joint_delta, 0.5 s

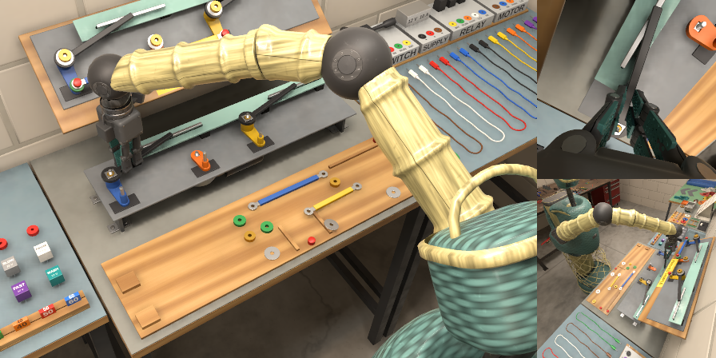R joints 124 0 39 66 -35 -69 118, 892 67 129, 1 -1 -100, -98 -18 -1, 13. Torso joints 540. Camera -17 416 1120, 51 -42 -75, -61 -79 3

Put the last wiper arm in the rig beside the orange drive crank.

R500500499500500500500516
